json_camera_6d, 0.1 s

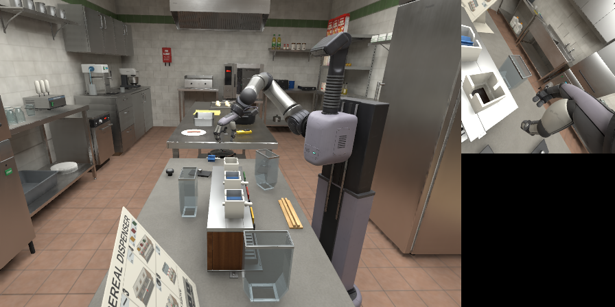R -21 -58 1070, -4 96 29, -95 6 -31, 38, tips 13 14 105, 20 64 105, 5 65 105, -8 34 55. Base. Camera 563, 2 -94 -33
{"arm": {"position": [-0.021, -0.058, 1.070], "rotation": [0.318, 0.283, -0.905, -0.947, 0.059, -0.315], "gripper": 0.038, "thumb": [0.013, 0.014, 0.105], "index": [0.020, 0.064, 0.105], "middle": [0.005, 0.065, 0.105], "ring": [-0.008, 0.034, 0.055]}, "base": [0.000, 0.000, 0.000]}

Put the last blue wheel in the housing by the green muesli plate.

{"arm": {"position": [-0.051, -0.086, 1.148], "rotation": [-0.035, 0.310, -0.950, -0.998, -0.053, 0.019], "gripper": 0.038, "thumb": [0.013, 0.014, 0.104], "index": [0.020, 0.065, 0.105], "middle": [0.005, 0.065, 0.105], "ring": [-0.008, 0.034, 0.055]}, "base": [0.000, 0.000, 0.000]}
